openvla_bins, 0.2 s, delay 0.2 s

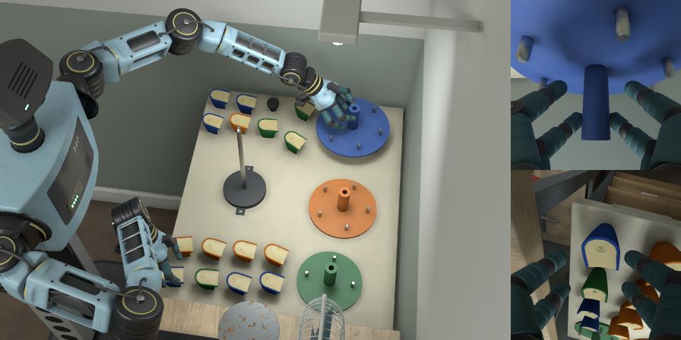R -209 245 1590, 31 65 69, -1 -73 69, 56, tips 19 -36 131, 19 36 131, -19 36 131, -19 -36 131. L 257 -155 1792, 72 49 50, 20 -83 53, 55, tips 19 36 131, 19 -36 131, -19 -20 129, -19 20 130. Base. Camera 1537, -4 -54 -84

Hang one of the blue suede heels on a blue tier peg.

128 128 128 128 128 128 128 128 128 128 128 128 128 128 128 128 128 128 128 101 122 94 130 148 160 127 128 128 128 128 128 128 128 128 128 128 128 128 128 128 128
